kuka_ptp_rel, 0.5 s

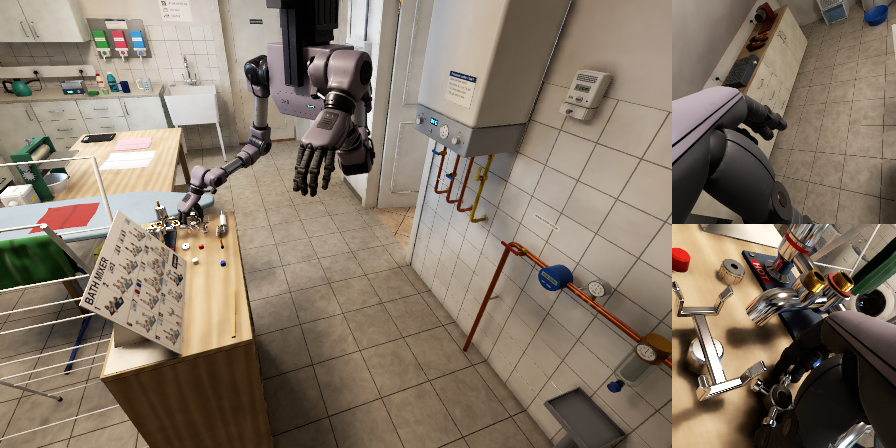R joints -11 13 94 8 -46 9, 417 -361 15, 0 0 -100, 99 -10 0, 53, tips 15 11 125, 23 79 126, 5 79 125, -11 40 67, -27 37 59. L joints 57 26 95 27 -115 3, 593 425 530, 0 0 -100, -100 0 0, 96, tips 15 12 123, 26 -105 124, 5 -106 125, -16 -106 122, -40 -102 103. Torso joints 765. Base. Camera 1106 770 831, -72 -41 -57, -51 86 3

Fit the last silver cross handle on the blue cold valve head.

R: PTP_REL {A1 -0.64, A2 1.11, A3 4.45, A4 0.39, A5 -3.74, A6 1.05}
R: GRIP(36.7)
R: SET_thumb({thumb_x 0.8, thumb_y 7.9, thumb_z -1.0})
R: SET_index({index_x -0.2, index_y -2.5, index_z -0.6})
R: SET_middle({middle_x 0.0, middle_y -4.0, middle_z -1.0})
R: SET_ring({ring_x 0.0, ring_y 0.8, ring_z -5.0})
R: SET_little({little_x 0.2, little_y 0.1, little_z -4.5})
